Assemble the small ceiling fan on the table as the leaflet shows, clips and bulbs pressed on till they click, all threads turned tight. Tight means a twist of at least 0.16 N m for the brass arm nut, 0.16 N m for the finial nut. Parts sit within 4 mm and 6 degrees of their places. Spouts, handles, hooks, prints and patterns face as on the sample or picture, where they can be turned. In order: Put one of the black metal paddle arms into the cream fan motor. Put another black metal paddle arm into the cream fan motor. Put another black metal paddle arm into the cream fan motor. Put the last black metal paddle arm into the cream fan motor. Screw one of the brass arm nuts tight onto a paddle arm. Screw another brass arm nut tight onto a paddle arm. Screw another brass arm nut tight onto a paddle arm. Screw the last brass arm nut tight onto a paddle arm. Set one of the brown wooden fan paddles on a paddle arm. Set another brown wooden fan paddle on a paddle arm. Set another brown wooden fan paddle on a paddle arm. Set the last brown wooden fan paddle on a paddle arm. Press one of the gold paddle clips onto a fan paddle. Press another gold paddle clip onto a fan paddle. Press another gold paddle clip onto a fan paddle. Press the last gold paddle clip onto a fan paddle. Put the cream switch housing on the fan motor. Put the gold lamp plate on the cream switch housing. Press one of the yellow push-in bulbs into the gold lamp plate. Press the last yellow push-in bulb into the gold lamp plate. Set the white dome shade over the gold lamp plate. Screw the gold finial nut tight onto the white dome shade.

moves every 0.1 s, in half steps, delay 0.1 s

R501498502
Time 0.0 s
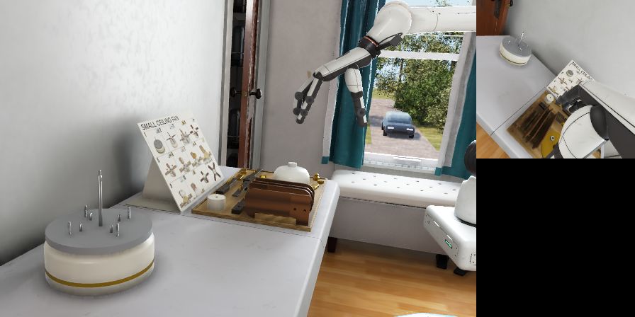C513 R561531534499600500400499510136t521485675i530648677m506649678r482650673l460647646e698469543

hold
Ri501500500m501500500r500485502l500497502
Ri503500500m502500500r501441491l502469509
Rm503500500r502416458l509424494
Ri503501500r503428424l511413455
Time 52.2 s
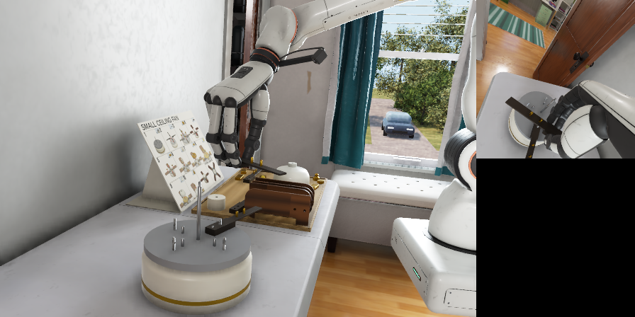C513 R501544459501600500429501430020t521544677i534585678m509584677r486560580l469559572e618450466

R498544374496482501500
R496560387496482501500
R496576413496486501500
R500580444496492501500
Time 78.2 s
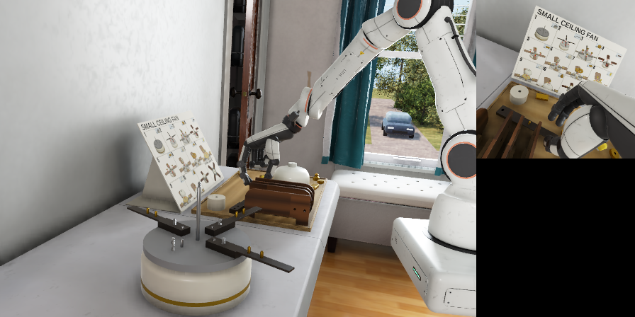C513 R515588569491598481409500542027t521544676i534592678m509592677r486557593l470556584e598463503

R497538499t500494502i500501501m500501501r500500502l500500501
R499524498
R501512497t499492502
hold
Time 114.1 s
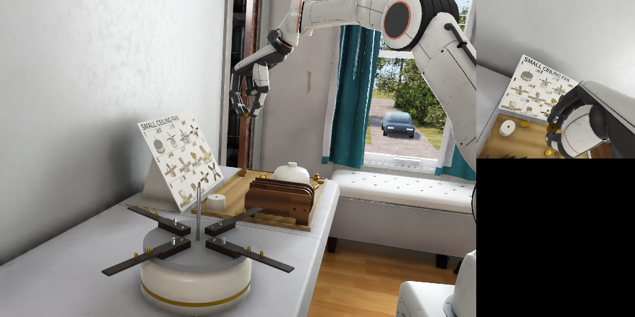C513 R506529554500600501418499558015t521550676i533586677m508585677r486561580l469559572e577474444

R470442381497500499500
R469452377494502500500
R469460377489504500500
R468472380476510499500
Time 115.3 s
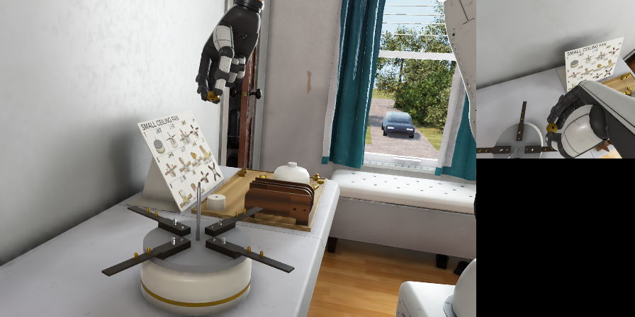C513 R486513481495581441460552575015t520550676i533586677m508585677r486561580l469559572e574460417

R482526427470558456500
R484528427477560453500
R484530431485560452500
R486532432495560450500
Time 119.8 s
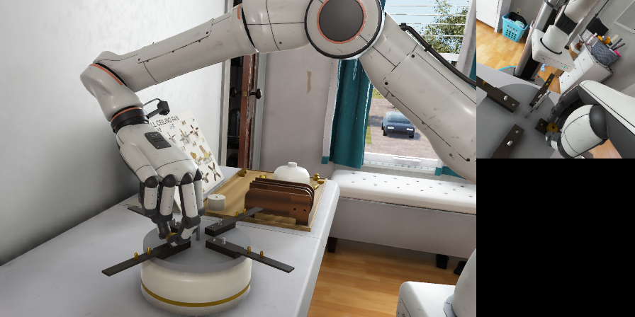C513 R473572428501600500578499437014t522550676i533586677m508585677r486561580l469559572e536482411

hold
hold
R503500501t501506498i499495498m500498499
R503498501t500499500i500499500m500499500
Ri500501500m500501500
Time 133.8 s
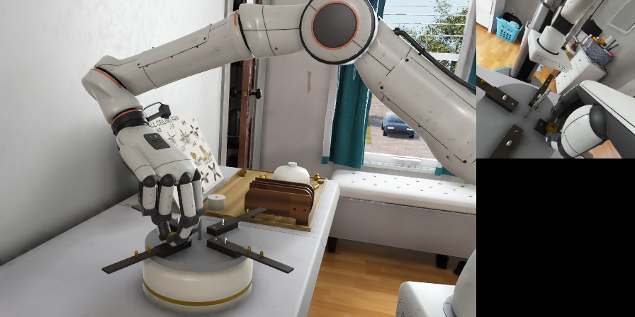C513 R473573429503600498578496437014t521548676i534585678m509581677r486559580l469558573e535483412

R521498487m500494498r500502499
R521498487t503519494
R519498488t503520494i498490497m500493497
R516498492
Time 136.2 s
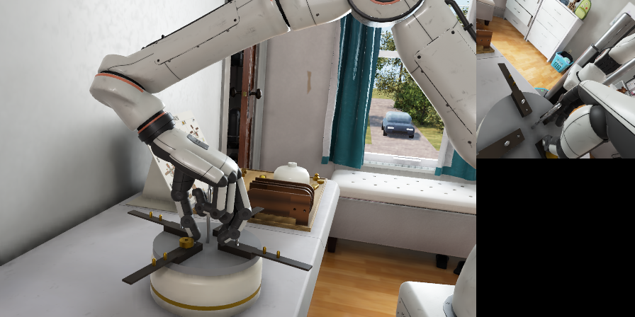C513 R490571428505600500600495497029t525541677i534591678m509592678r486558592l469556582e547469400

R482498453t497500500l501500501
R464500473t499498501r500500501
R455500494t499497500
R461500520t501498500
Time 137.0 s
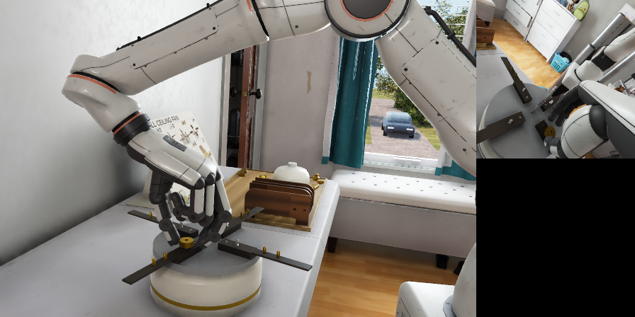C513 R481571426506600500600494497031t520539677i534591678m509592678r486557594l470556584e540475400

R550498506t502504500
R543498479t500504500
R531498460
R506498450t496501500
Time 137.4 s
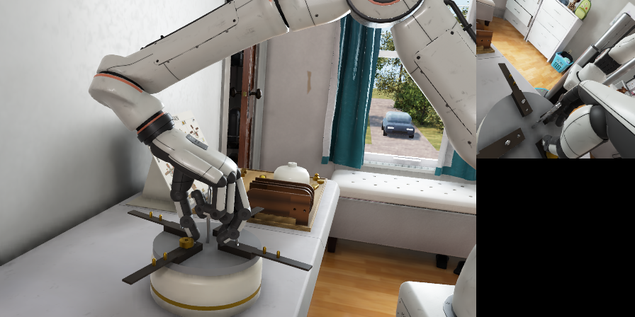C513 R490571428505600500600495497029t525542677i534591678m509592678r486557594l470556584e546470401

R484498453t496499500
R465500471t498497500
R455500496
R457502521
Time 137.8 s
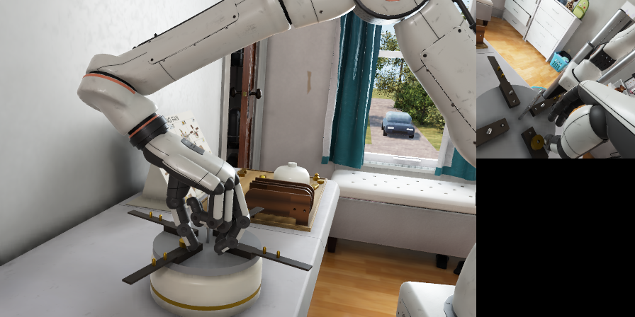C513 R487571419505600501600495497027t521544676i534591678m509592678r486557594l470556584e545470397

R467506537t501498500
R483506528t501499500
Rt501500500
R503498501
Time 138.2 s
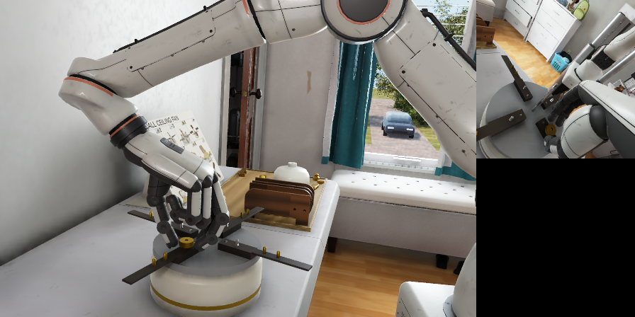C513 R480572424506600500600494497030t521541677i534591678m509592678r486557594l470556584e538477400

hold
hold
R504494500
R510490505
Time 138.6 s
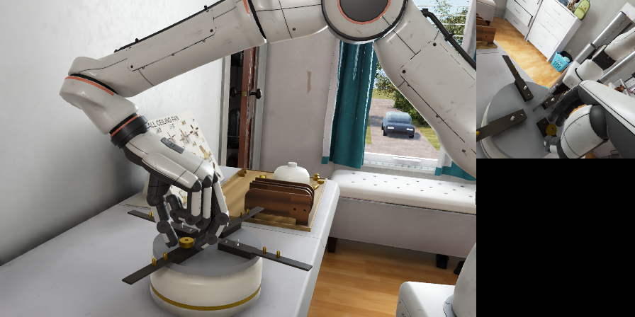C513 R480572425505600501600495497029t521541677i534591678m509592678r486557594l470556584e539476400

R519490521
R526496533
R538498526t500502500
R549500504t500503499
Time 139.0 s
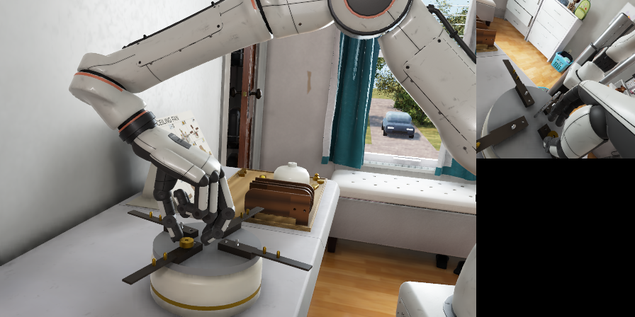C513 R483571428505600501600495497032t521539677i534591678m509592678r486557594l470556584e541474401

R544498481t499504499
R530498460
R506498450
R484498453t498499500
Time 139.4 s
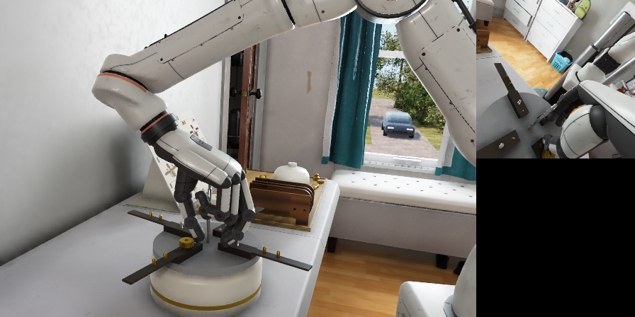C513 R491571426505600500600495497027t523543676i534591678m509592678r486557594l470556584e548469400

R464500473
R455500496t499497501
R461500520t500497501
R474500538
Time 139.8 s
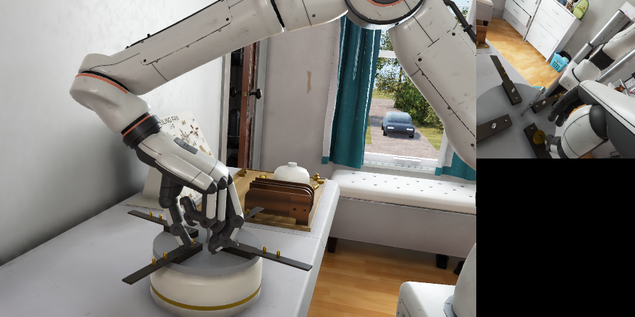C513 R485571420506600501600494497027t520543676i534591678m509592678r486557594l470556584e543472398

R498500548t502499500
R520500546t503501500
R541498527
R552498505t501503500
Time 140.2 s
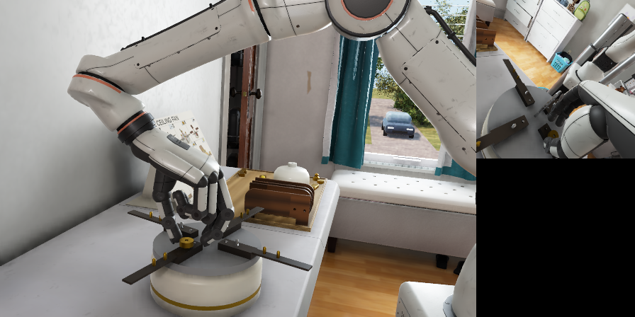C513 R483571428506600500600494497032t521538677i534591678m509592678r486557594l470556584e541475401

R544498481t500504500
R528498461t499503500
R504498451t496502499
R484498453
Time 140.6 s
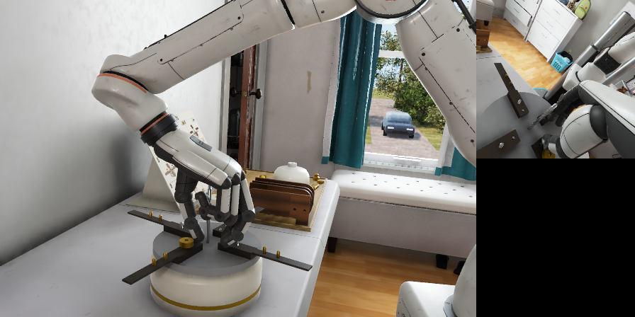C513 R491571426505600501600495497027t526543677i534591678m509592678r486557594l470556584e547469400

R465500471t496497500
R455500496t498495501
R457502521
R467506537t501497501
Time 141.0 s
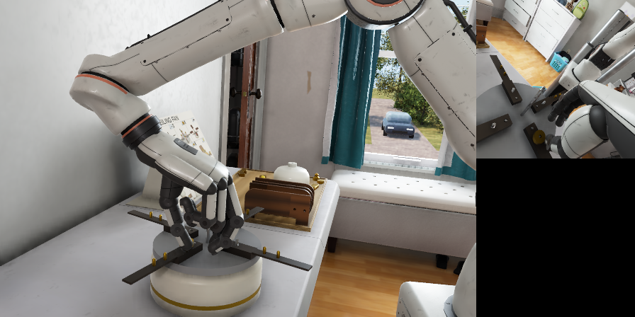C513 R485571420506600501600494497027t520543676i534591678m509592678r486557594l470556584e543472398

R483506528t502499500
hold
Rt501501500
hold
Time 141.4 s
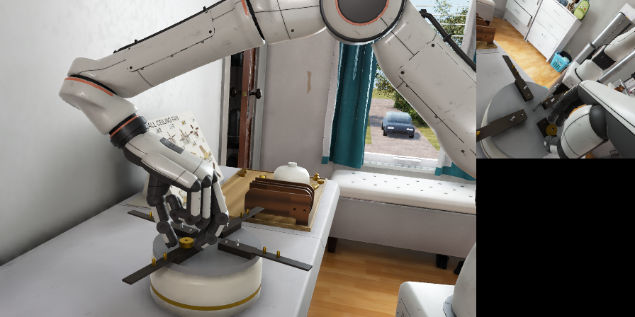C513 R480572425506600500600494497030t521541677i534591678m509592678r486557594l470556584e538477400

hold
R504494500
R510490503
R518492519
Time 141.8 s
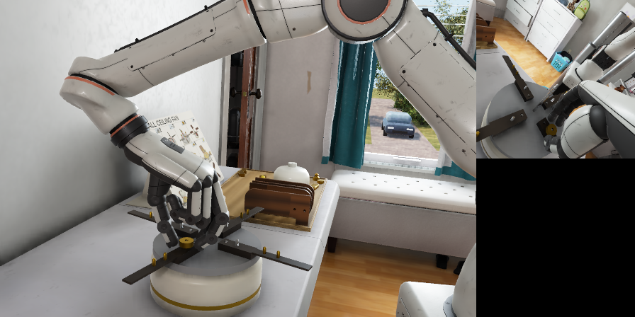C513 R480572425505600501600495497029t521541677i534591678m509592678r486557594l470556584e539476400

R528496532
R540498525
R547498505
R544498481t499504499
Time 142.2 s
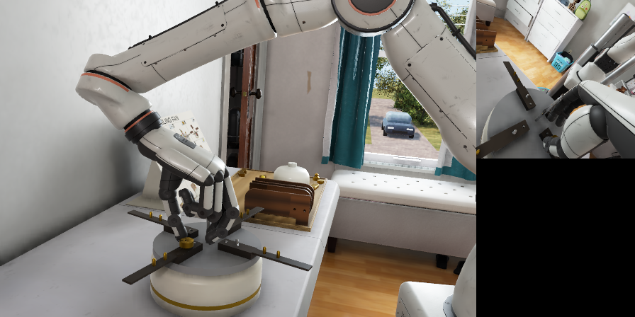C513 R485571429505600500600495497032t523538677i534591678m509592678r486557594l470556584e543473401

R530500460t498504499
R506500450t495503499
R484500453
R464498473t498498500
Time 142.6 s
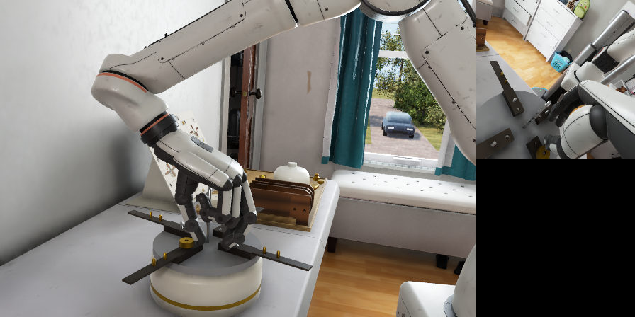C513 R491571423505600501600495497026t522545676i534591678m509592678r486557594l470556584e547468398

R455500496t499497500
R461500520t501497500
R474500538t501497501
R499498546t503498501
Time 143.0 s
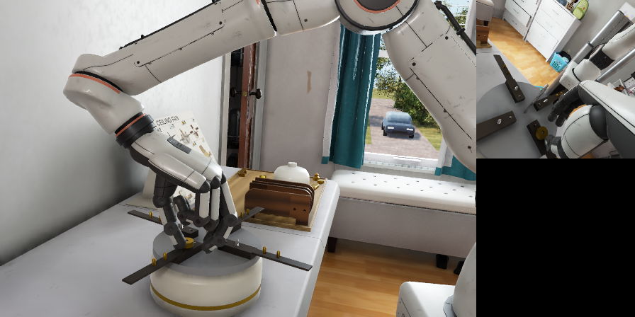C513 R482571421506600501600494497028t519542676i534591678m509592678r486557594l470556584e541474398

R522500545
R539498528
R547498505t501504499
R544498481t500504499
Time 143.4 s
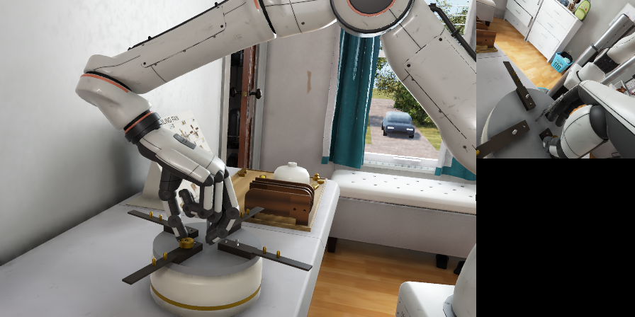C513 R485571429505600500600495497032t523538677i534591678m509592678r486557594l470556584e543473402

R530500460t498504499
R506498450
R484498453t494500500
R464500473t496498501
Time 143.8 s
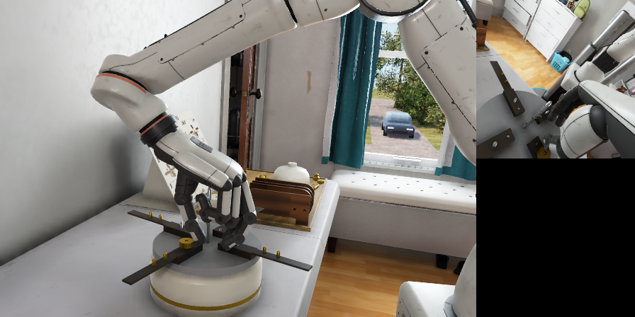C513 R491571423505600501600495497026t524545676i534591678m509592678r486557594l470556584e547469399

R455502494t496495501
R461500520t499496501
R474500538t501495501
R497500546t503497501
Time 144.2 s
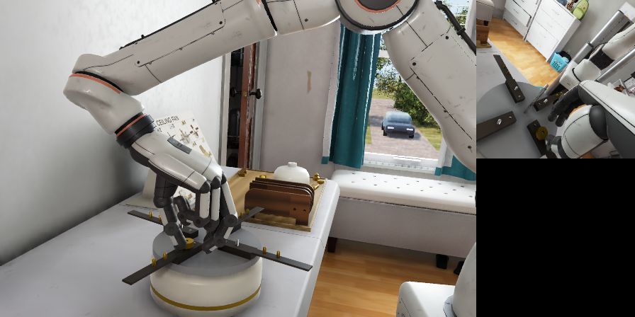C513 R483571421506600501600494497027t518543676i534591678m509592678r486557594l470556584e541474398

R521500543
R539498528t504502500
R550498506
R542498481t501504499
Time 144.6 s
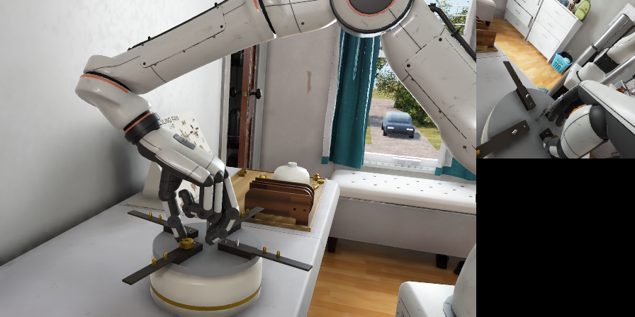C513 R485571429505600500600495497033t522537678i534591678m509592678r486557594l470556584e543473402

R528498461t499503499
R505498453t497502499
R484498453t494500500
R465498471
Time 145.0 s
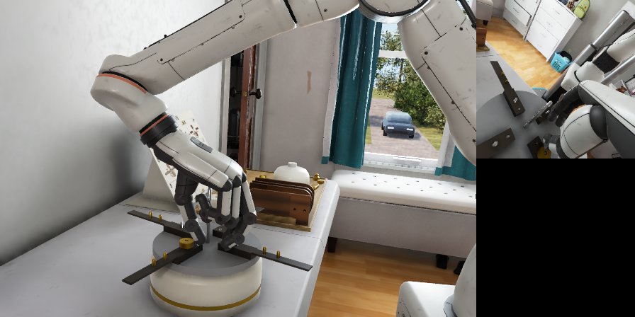C513 R491571423505600501600495497025t524545676i534591678m509592678r486557594l470556584e547469399

R454500492t497494501
R456504519t499495501
R465506535t501494501
R481504529
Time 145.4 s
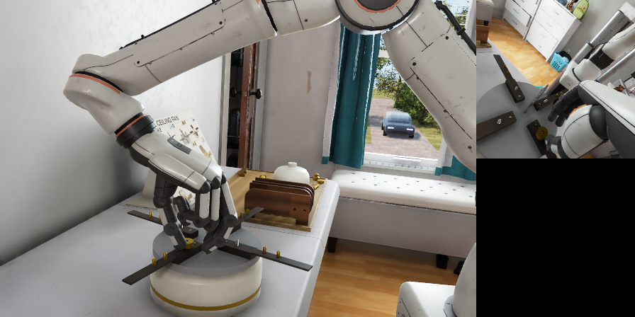C513 R482571421506600501600494497028t519542676i534591678m509592678r486557594l470556584e541474398

Rt502499500
Rt501501500
Rt501502500
hold
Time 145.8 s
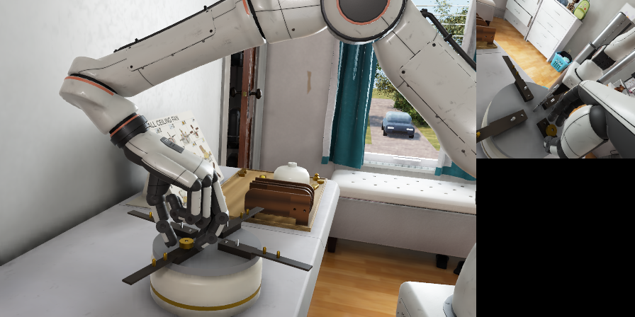C513 R480572425505600500600495497031t521540677i534591678m509592678r486557594l470556584e539476400

R506496500
R510492503
R517492517
R525496531
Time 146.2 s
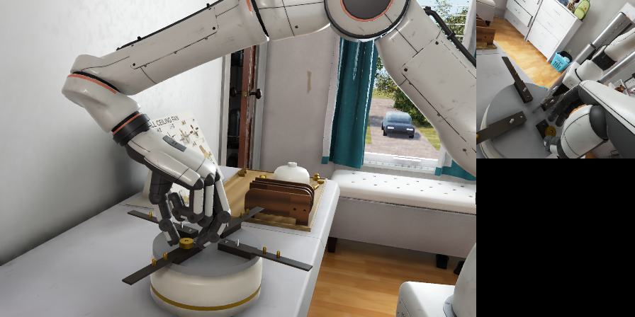C513 R481571425505600501600495497030t521540677i534591678m509592678r486557594l470556584e539476400

R540500525
R547500505
R544498481500500500500t499503499
R530498460
